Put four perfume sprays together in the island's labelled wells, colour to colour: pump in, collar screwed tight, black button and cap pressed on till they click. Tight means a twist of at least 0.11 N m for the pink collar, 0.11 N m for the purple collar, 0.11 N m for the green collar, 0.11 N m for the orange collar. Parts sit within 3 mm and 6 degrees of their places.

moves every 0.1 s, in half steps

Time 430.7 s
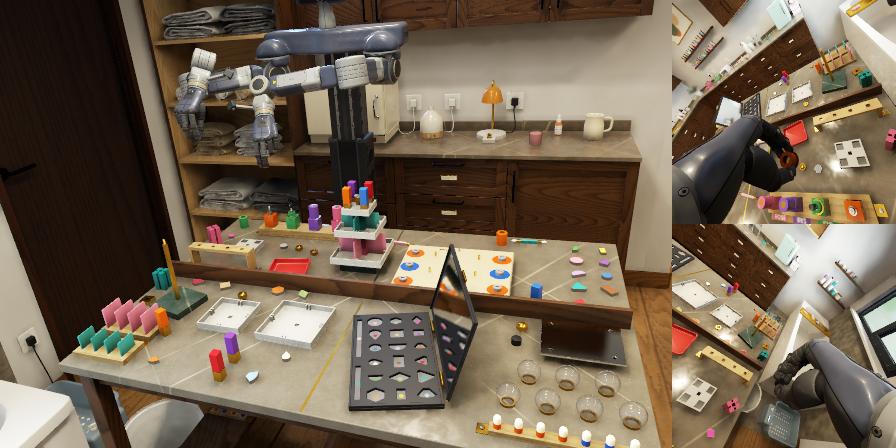C524 R384592646498600495466495406004t514537624i524556626m506557625r490542559l479540554e362569740 L431619648500600496494504600017t514471625i523440625m505440625r490457555l478458551e506557656

L492574545502478502500e452546517
L489584554502476502500
L488586558502476500500e447552528
L489586560500476500500e448556534
L492580555500478500500e456554534
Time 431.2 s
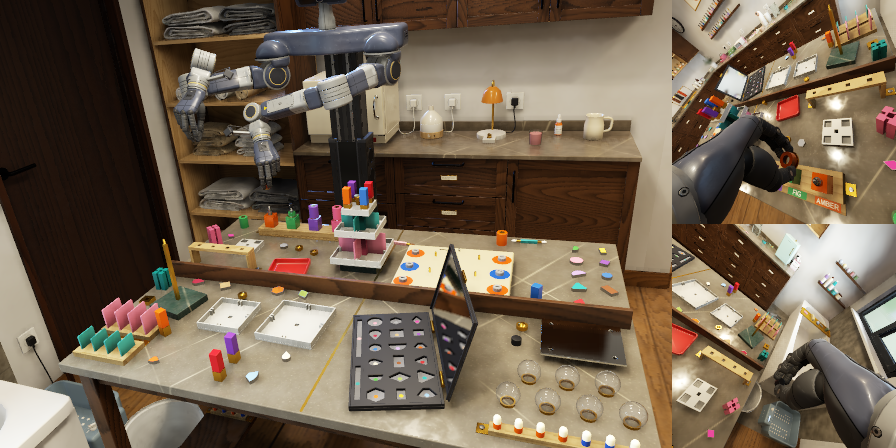C524 R384592645498600495466495406004t514537624i524556626m506557625r490542559l479540554e363569740 L427642663501600497472503596017t514471625i523440625m505440625r490457555l478458551e491571663

L497570540500484500500e468544530
L499554523502490502500
L500528508
R504498501
hold
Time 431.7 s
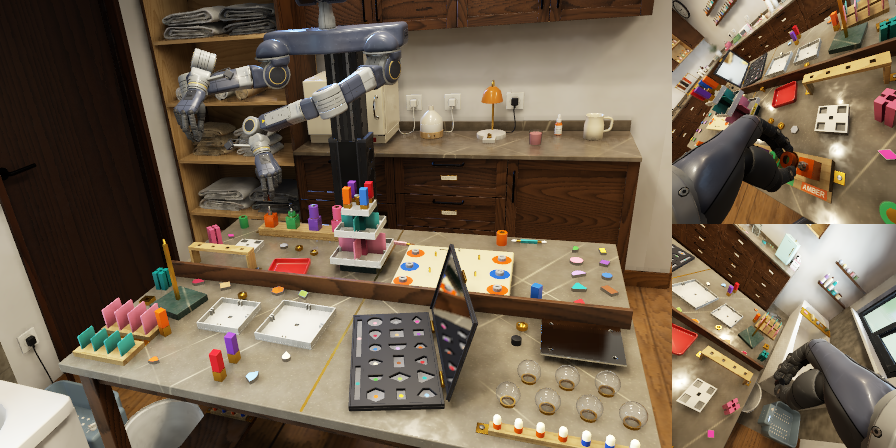C524 R384592645498600495466495406004t514537624i524556626m506557625r490542559l479540554e363569740 L426652667500600498466502594017t514471625i523440625m505440625r490457555l478458551e487579668

hold
Rt503507498i499494498 L500512502502500498500
L500526502503500495500
L502530502
L502526500502500498500
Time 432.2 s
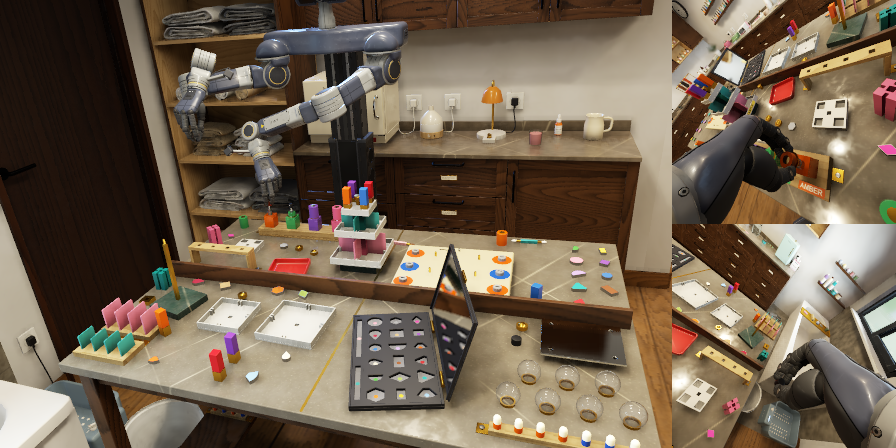C524 R384592646498600495466495406004t514537624i524556626m506557625r490542559l479540554e362569740 L426657667503600500466501594017t514471625i523440625m505440625r490457555l478458551e486582669

Rt501506499i499495499 L502528502
Rr500500501 L502526502
Rl500500501 L502516502
hold
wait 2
L504500499
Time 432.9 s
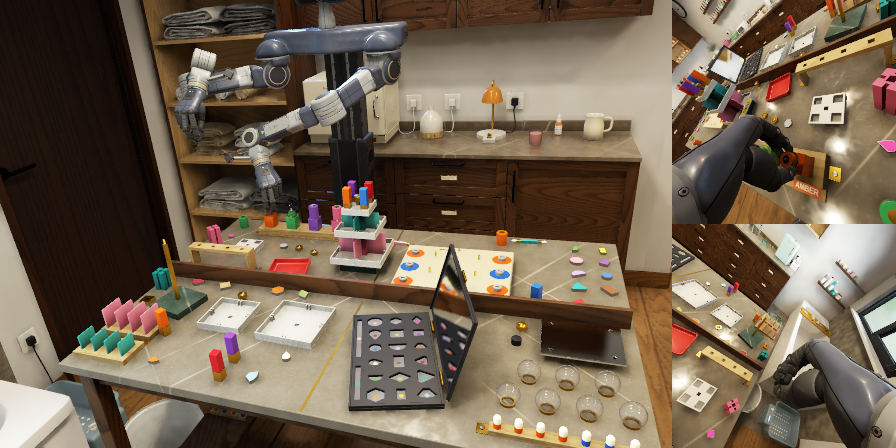C524 R384592645498600495466495406005t514536625i524555626m506557625r490542560l478540555e363569740 L426662667503600500466501594017t514471625i523440625m505440625r490457555l478458551e485585671

L504502499t502482495m501506498
L504506501
L504508501e497498503
L502508502
L502504502500508500500
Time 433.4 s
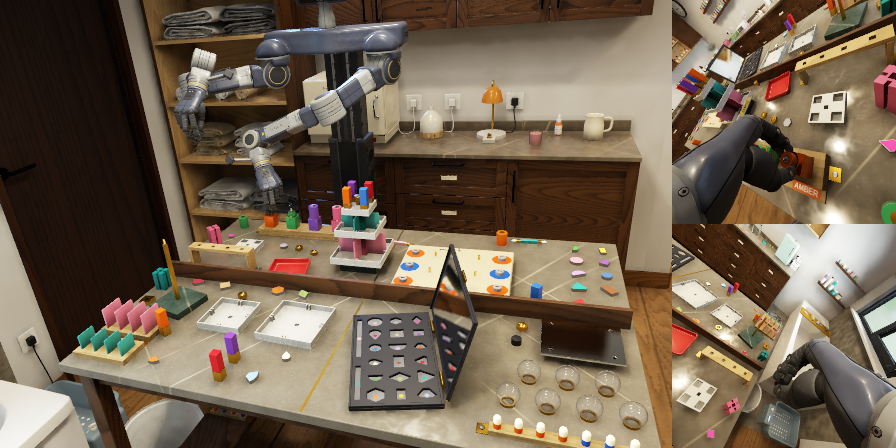C524 R384592645498600495466495406005t514536625i524555626m506557625r490542560l478540555e362569740 L426664666503600500466501594017t514471625i524440625m507439625r490457555l478458551e485585671

L502504502500546500500
L502502500500586500500e547474455
L500500502500604500500
L503500503500608500500e565460451
L501500506500608500500
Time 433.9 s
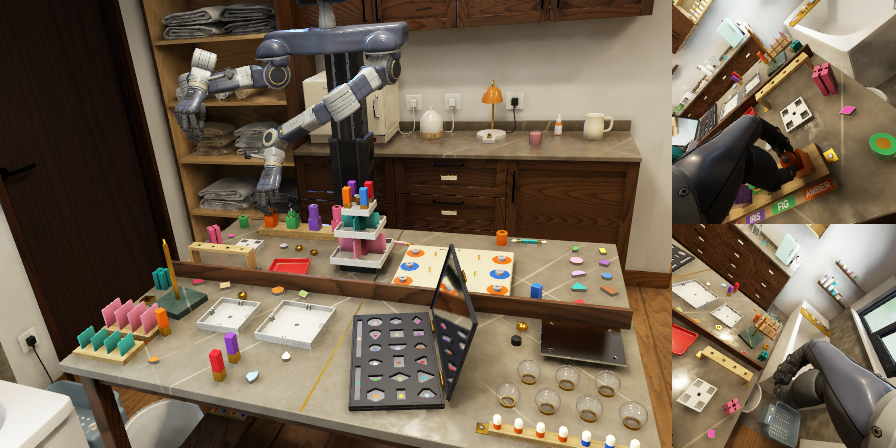C524 R385592645498600495466495406005t514536625i524555626m506557625r490542560l478540555e363569740 L426665666503600497539501592017t514472625i524440625m507439625r490457555l478458551e497578660

L501500506500608500500e569456462
L501500506502610500500
Re501500496 L503500505502602500500e533442484
L503500503502562500500
L501498504500522502500
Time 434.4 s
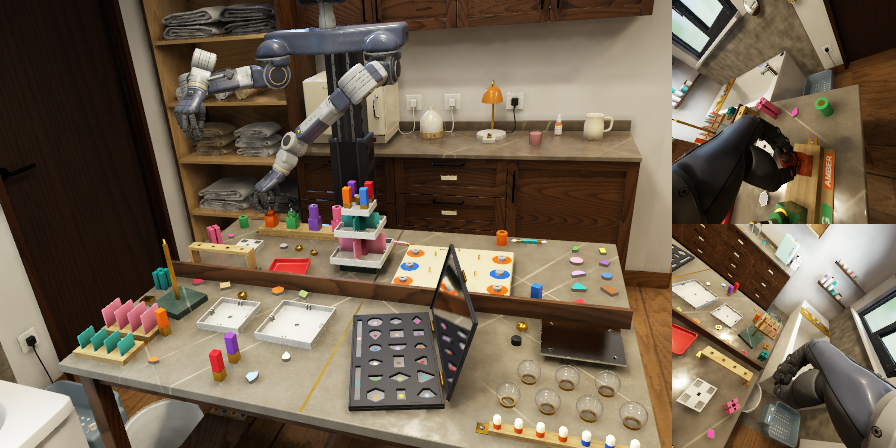C524 R384592645498600495466495406005t514536625i524555626m506557625r490542560l478540555e362569740 L426665667502600495596500528017t514472625i524440625m507439625r490457555l478458551e509565654

hold
L502500502
L502500502502498500500t501486496i499508497m499504498
L502498502t500495499i500503499m500502499
L503496503t500501500i500499500m500499500
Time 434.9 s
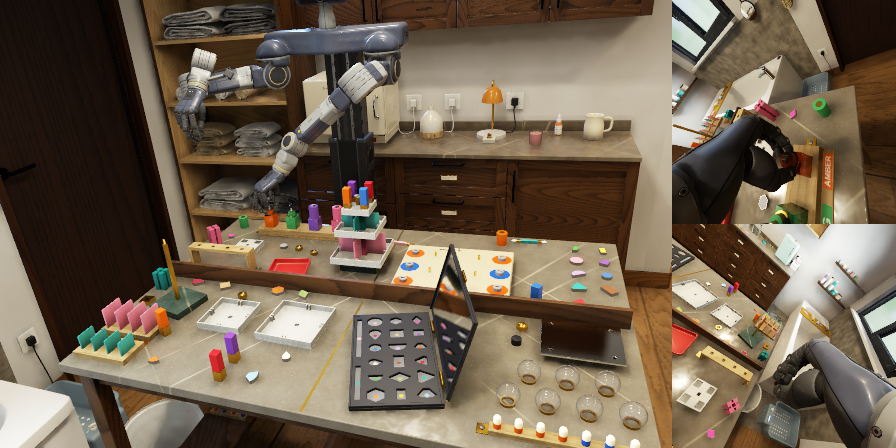C524 R384592645498600495466495406005t514536625i524555626m506557625r490542560l478540555e362569740 L426665667501600496596500527017t514472625i524440625m506439625r490457555l478458551e509565654

Lt500502500i499498500m501498500
L502498502500492500500t500503500i499497500m500496500
L502500502500454500500t500504500i500496500m500495500
L502500502498414500500t501505500i500491500m500492501r500502504l501502503e481560508
L502498502498394502500t501503500i500493500l501503504e450554523
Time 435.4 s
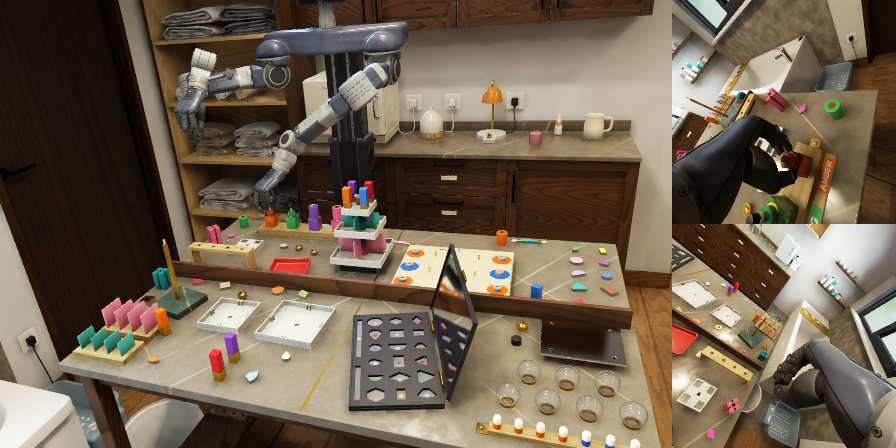C524 R384592645498600495466495406005t514536625i524555626m506557625r490542560l478540555e362569740 L426665667502600497582500557028t514477625i524434626m507433625r490457556l478458551e508572655

L500498500498390502500t501500500m500496500r500502507l500501504
L500500500498390500500l500501502e426548545
L502500500500390500500r500500502l500500502e425540551
L502498502500390500500r500500502
L504498501500390500500r500500502l500500502e435534559
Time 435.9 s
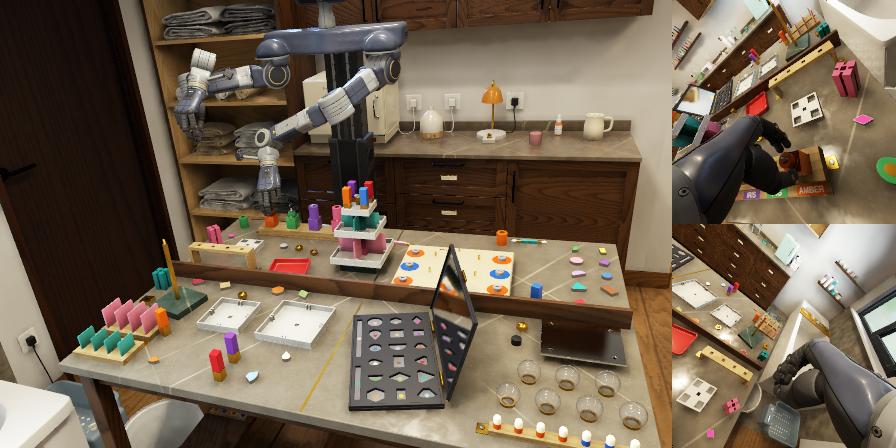C524 R384592646498600495466495406005t514536625i524555626m506557625r490542560l478540555e362569740 L426665667503600499504501600032t515477625i523430626m507429625r490459563l478460556e490584667

Rm501499500 L504500501500392500500
L504498501498394500500t500494500i500505500m500504500r500501502l501501503
L505500503500404500500t500493500i500506500m500505500r500501502
L504498501500414500500
L504498499500432500500t500494500i500506500m500505500
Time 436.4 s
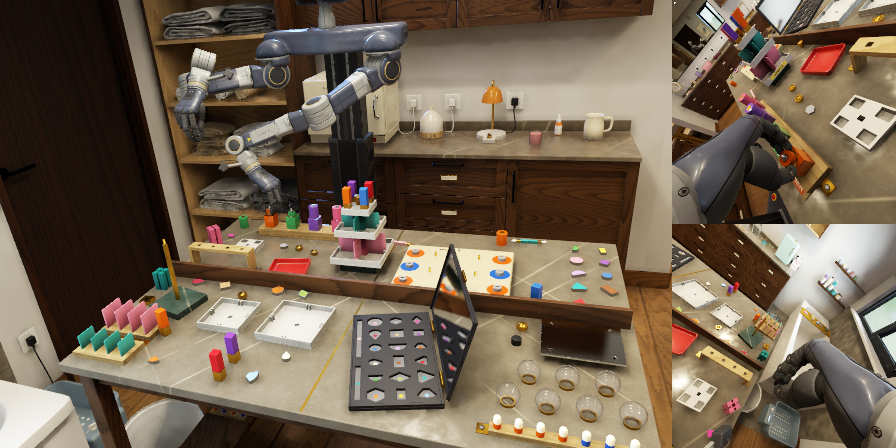C524 R384592645498600495466495406005t514536625i524556626m507557626r490542560l478540555e363569740 L426665667502600502415501553022t515471625i523435626m507433625r490460566l479461559e475591684

L504498499498464500500t500494500i500506500m500505500
L504498499t500497499i500502500m500501500
Lt501490497i499503498m499503498r500500499l500499499
L504498501500514502500t502484494i499506497m499506497r500500497l501500497e505494485
L504498501500546500500t502482494i499508497m499508497
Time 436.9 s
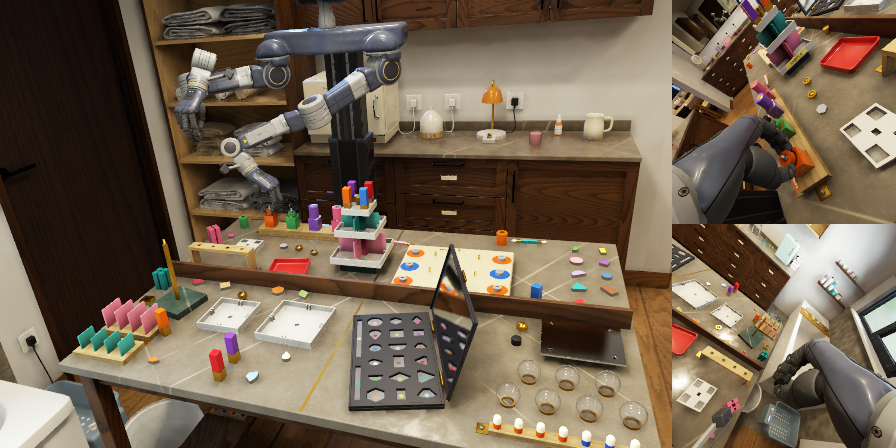C524 R384592645498600495466495406005t514536625i524556626m507557626r490542560l478540555e363569740 L426665667502600502409501542018t515469624i524436625m506434625r490460565l479461558e473590686

L502498500500574500500m500509497r500500497l501500497
L502500502500590500500i498510497r500500497l501500497e542486441
L502498502500602500500r500500497
L503498503500608500500r500500497l500500498
L501498504500608500500e560468439
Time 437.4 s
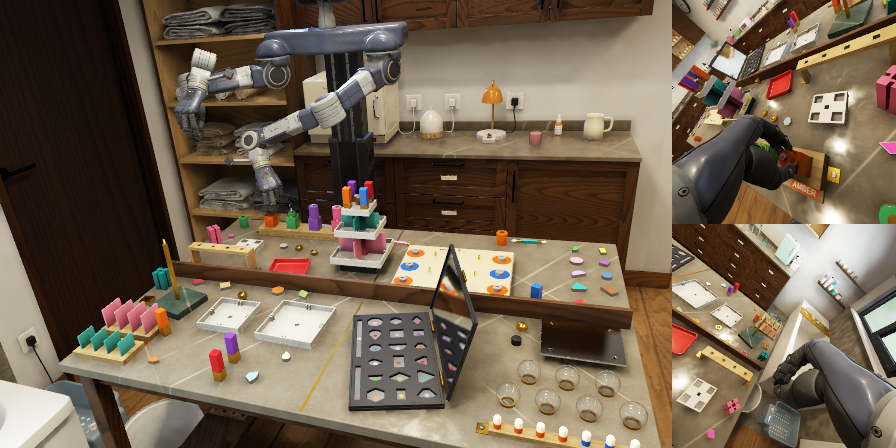C524 R384592645498600495466495406005t514536625i524556626m507557626r490542560l478540555e363569740 L426665667503600500473501596017t515468624i524436625m506434625r490460561l480461554e486586670

L501500506500608498500r500499497l500499498
L503498505502608498500e566462448
L503498505502608500500e571456451
L503498503502608500500m500509496r499499498l500499499
L503500505502608500500e566452467
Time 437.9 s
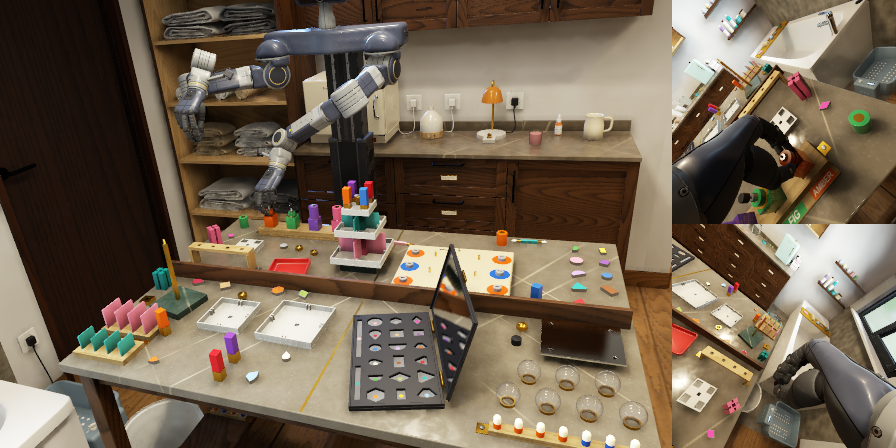C524 R384592645498600495466495406005t514536625i524556626m507557626r490542560l478540555e362569740 L426665667503600497560501580017t515468624i523437625m506434625r490460558l479460552e504576657

Re501500496 L503500505502606500500e543440480
L503498503500574500500r500498499l500499499
L502496500500532502500
hold
L500498500
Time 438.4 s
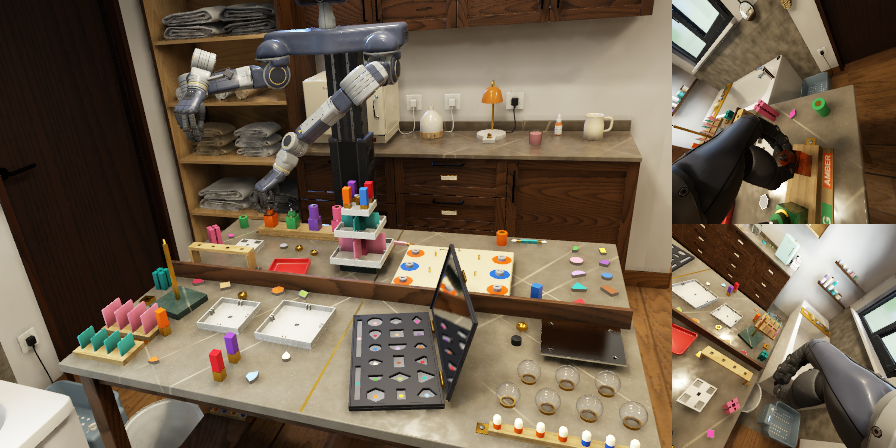C524 R384592645498600495466495406005t514536625i524556626m507557626r490542560l478540555e362569740 L426665667501600495596500526017t515468624i523437625m506435624r490457556l478458551e510567654

Lt501485496i499508498m500507498
Lt500493498i500504499m500503499
L502498502500498500500t500501500i500499500m500499500
Lt500502500i500498500m500498500
Lt500503500i499497500m500497500
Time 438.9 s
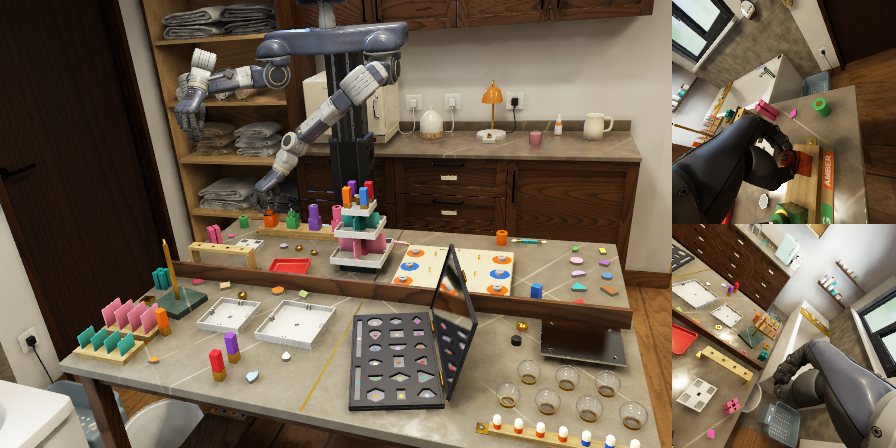C524 R384592645498600495466495406005t514536625i524556626m507557626r490542560l478540555e362569740 L426665667501600495596500527021t515470624i524435625m506434625r490457556l478458551e510567654

Re502500500 L502500502500468500500t500503500i500496500m500496500e496524501
L502500502500424502500t500506500i500495500m500495500r500501502l500501501e483552508
Rt503506498m499498499 L500498502500398502500m500498500r500502506l500502505
L500498502500390502500r500501505l500501504e436552533
L502498500498390500500r500501503l501502504
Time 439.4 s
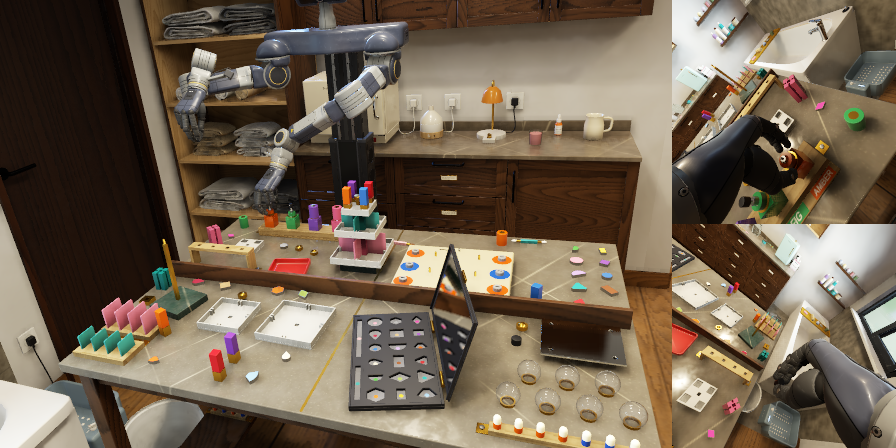C524 R384592645498600495466495406005t515536625i524556626m506557626r490542560l478540555e362569740 L426665667503600498558500582032t515476624i524430626m506429625r490459561l478460554e503578658

L502498500498390500500r500500502l501501504e425542549
L502500502500390500500r500500502l501501504
L502498502500390500500r500500502e431536560
L504500501500390500500r500500502
L504498501498392500500t500498500i500502500m500501500r500501503l500500501e439522567
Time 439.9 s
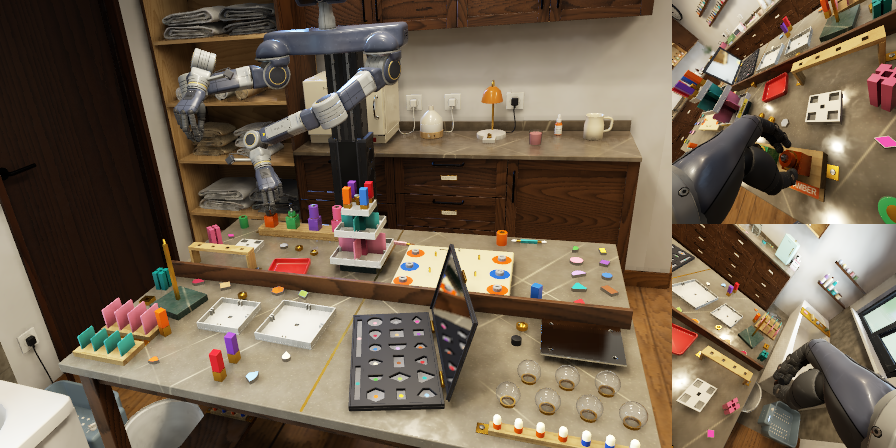C524 R384592645498600495466495406005t515536625i524556626m506557625r490542560l478540555e363569740 L426665667503600501459500591032t515476624i524430626m506430625r490459564l479461559e484588672

Rt501506499i499495498 L504500501500400500500t500495500i500505500m500504500
L504498501500412502500t500495500i500505500
L506500499500424500500t500495500i500506500m500504500
L504498499498454500500t500495500i500506500m500504500
L504498501498484500500t500496500i500506500m500504500
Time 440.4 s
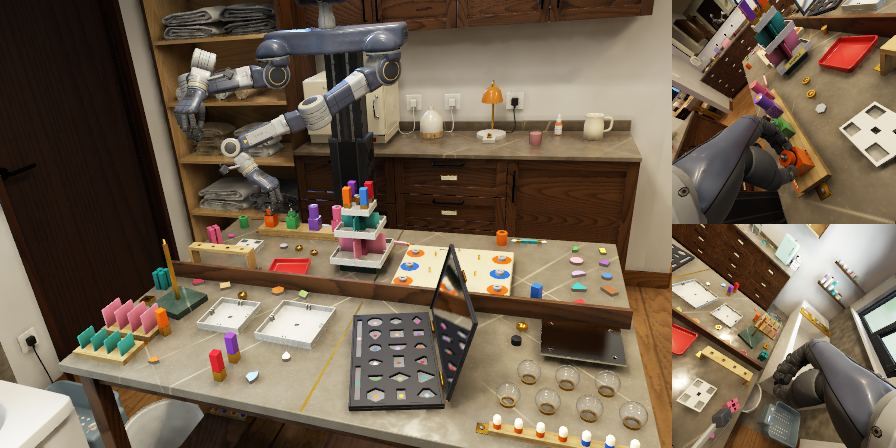C524 R384592645498600495466495406005t515536625i524555626m506557625r490542560l478540555e363569740 L426665667502600503409501541021t515471624i524435626m506434625r490460566l479461560e473591687

Lt500501500i500500499m500502501
L504498499500508500500t501494498i499503499m500502499r500500499
L502498500500538500500t502486496i499506498m500504498r500500497l501500498
L502498502500568500500t502484495i499508498m500505497e534494449
L502498502500586500500t501488497i499506498r500500497l501499497
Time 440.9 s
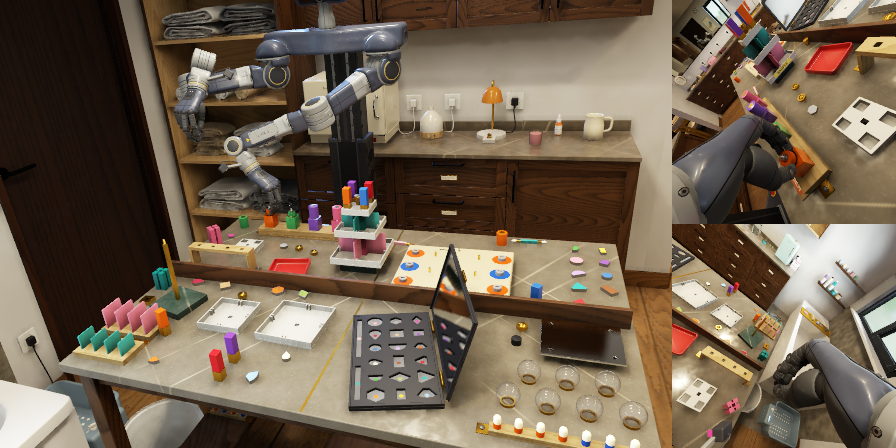C524 R384592645498600495466495406005t515536625i524555626m506557625r490542560l478540555e363569740 L426665667502600502421501561018t516469624i524437626m506434625r490460564l479461558e477591682

Rt500506498 L504498501500598500500t500488496i499507498m500507497r500500497l501500497e546484439
L503498503500606500500t500487496i498508498m500508497r500500497
L503498503500608500500t501485495i498508497r500500497l500500498e558470438
L503500503500608498500r500500497l500500498
L503500503500608498500l500500498e566462446
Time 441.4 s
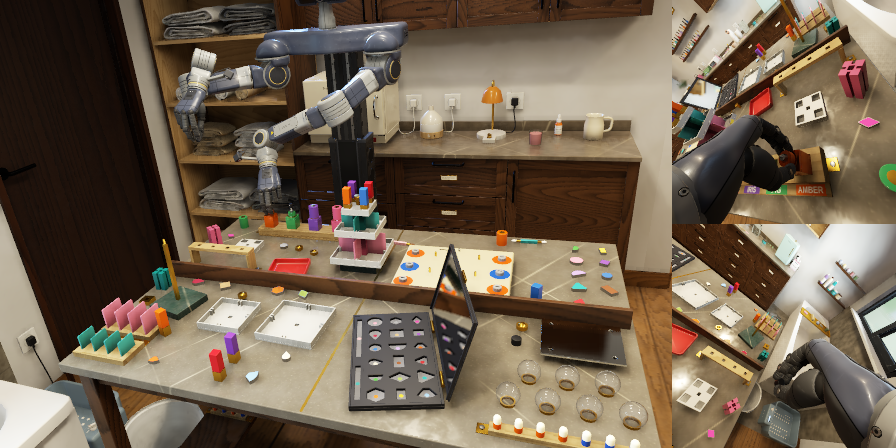C524 R384592646498600495466495406005t514536625i524555626m506557626r490542560l478540555e363569740 L426665667504600498507501600017t515469624i523438625m506435625r490460560l479461554e492584665

L503498503502608500500r500499498l500499498
L503498503502608500500e574456455
L503498503500608500500e564452465
L503498503500608500500i499508498m499508497r499499499l500499499e552442474
L502498502500588500500
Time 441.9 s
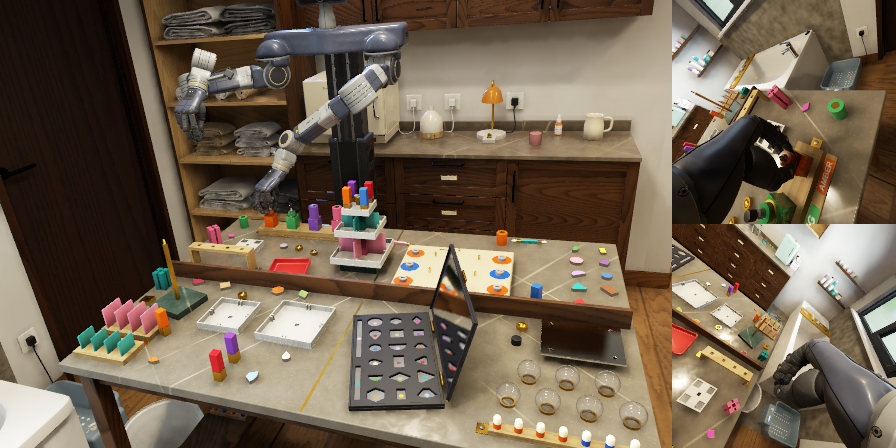C524 R384592645498600495466495406005t514536625i524555626m506557626r490542560l478540555e363569740 L426665668502600495589500545017t515469624i523438625m506435625r490459558l479460552e509571654

L500496500502544502500
Lt500485495r500499499l500499499
hold
hold
Le508516498
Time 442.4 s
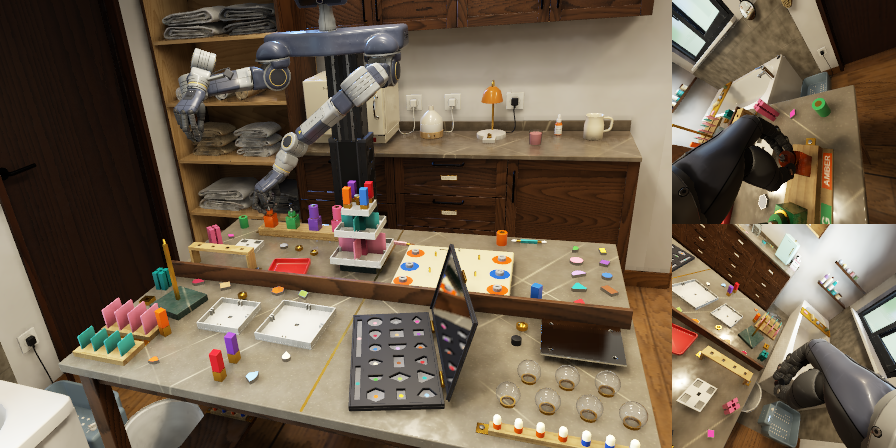C524 R384592645498600495466495406005t514536625i524555626m506557626r490542560l478540555e363570740 L426665667501600496596500527017t515468624i524438625m506435625r490458556l478458551e511568654

Le525544494
Le541564493
Le543578499
Le542584505
Le538582512
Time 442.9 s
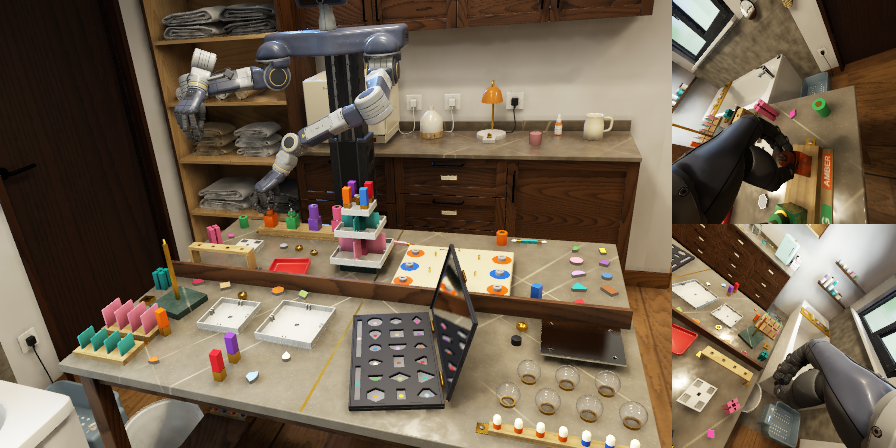C524 R384592645498600495466495406005t514536625i524555626m506557626r490542560l478540555e363570740 L426665667501600496596500527017t515468624i524438625m506435625r490458556l478458551e521585653

Le533586521
Le529586528
L502498502498500500500e524584536
Le518582543
L500498502e513580548
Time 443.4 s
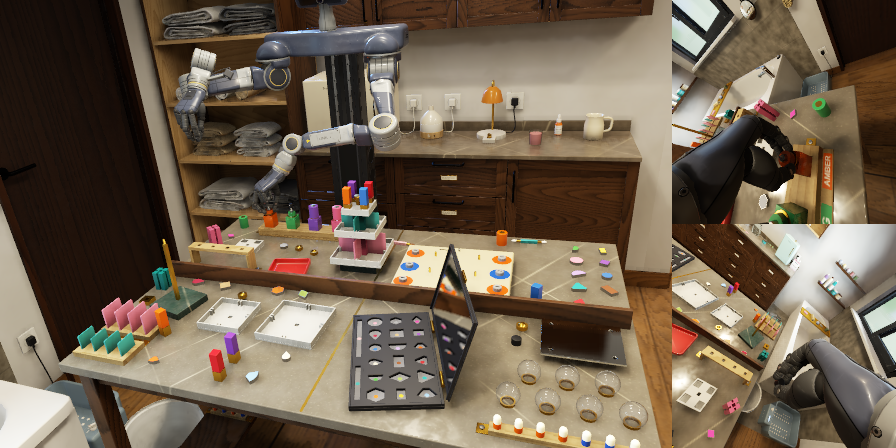C524 R384592645498600495466495406005t514536625i524555626m506557626r490542560l478540555e363569740 L426665667501600496596500527016t515468624i524438625m506435625r490458556l478458551e528608662

Le506576554
Le500570557
Le497562560
Le493554559
hold
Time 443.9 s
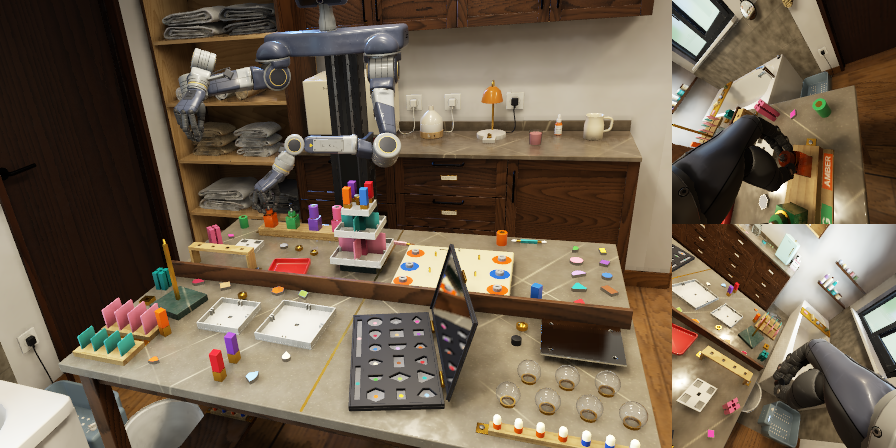C524 R384592645498600495466495406005t514536625i524555626m506557626r490542560l478540555e363570740 L426665667502600496596500527016t515468624i524438625m506435625r490458556l478458551e528626677

Le499510513
Rt502506498 Lt500486496r500499499
hold
hold
L502498502500500502500t500491497i499505498m500505498
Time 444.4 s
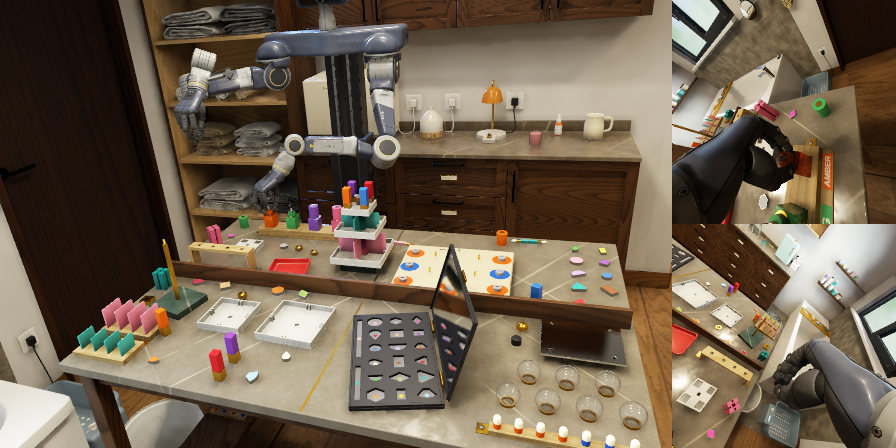C524 R384592645498600495466495406005t514536625i524555626m506557626r490542560l478540555e363570740 L426665667502600496596500527017t514469624i524439625m506435625r490457556l478458551e528627679

L502498500502500502500t500498500i500501500m500501500
Lt500501500i500499500m500499500
L502498502500494502500t501502500i500497500m500497500
L502500502500460500500t501502500i500496500m500496500
L502500502500424500500t501504500i500493500m500495500r500501501l500500501
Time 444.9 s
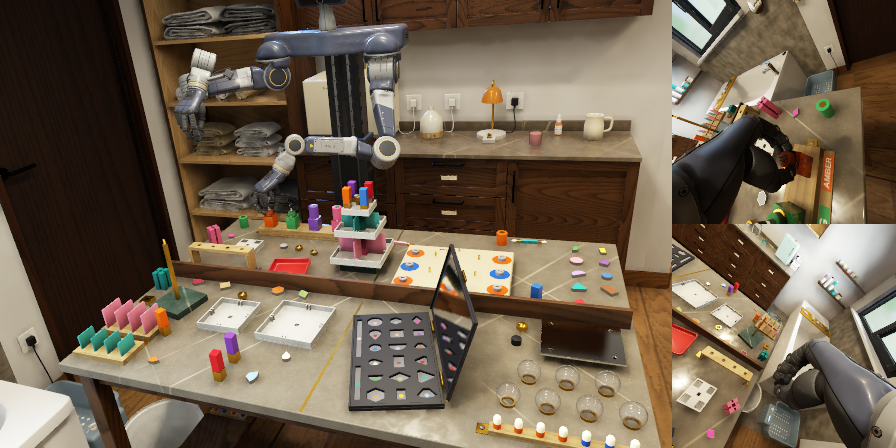C524 R384592645498600495466495406005t514536625i524555626m506557626r490542560l478540555e363570740 L426665667501600497592500539022t515471624i524436625m506433625r490457556l478458551e527629681

L500498502500406500500t500505500m500497500r500501502l500502504
L500498502500402500500r500502506l500501503e434498517
L502500500500400500500m501500500r500501504l501502505
L502498498498400500500r500501503l500500503
L502498498500400500500r500500502l500500503
